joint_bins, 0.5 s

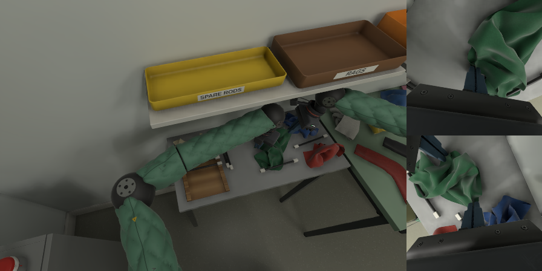R joints 88 54 -85 103 100 -79 -26, 783 -239 48, 0 31 -95, 97 -25 -8, 2. L joints 87 20 -87 95 87 -92 26, 761 -89 13, 0 0 -100, -76 -65 0, 2. Torso joints 448. Base. Camera 417 211 748, 52 -9 -85, -21 -98 -3

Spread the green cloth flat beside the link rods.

128 128 128 128 128 128 128 0 129 129 128 130 128 127 111 0 128 128 128 128
